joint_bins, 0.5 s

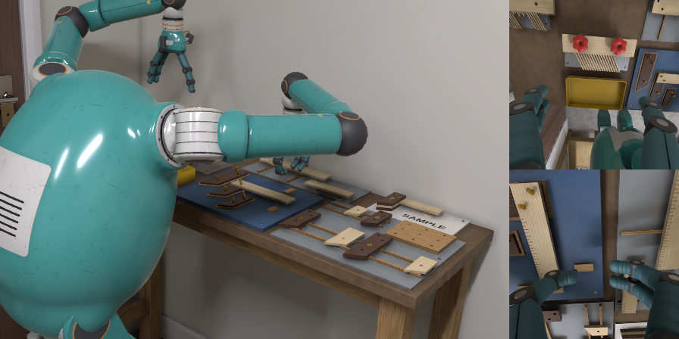R joints 94 59 -59 101 88 -97 63, 511 -172 49, 1 -1 -100, 100 -2 1, 39, tips 0 -29 130, 12 28 131, -12 28 131. L joints 122 74 -66 106 -65 106 -25, 439 198 237, 0 0 -100, 0 -100 0, 126, tips 0 75 145, 12 -74 147, -12 -74 147. Torso joints 419. Base. Camera -854 -1062 640, 76 56 -34, 61 -79 5

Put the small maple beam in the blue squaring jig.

132 125 121 63 123 135 68 74 128 129 128 128 127 128 128 127 128 128 128 128 128 128 128 128 255 128 128 128 128 128 128 128 128 128 128 128 128 128
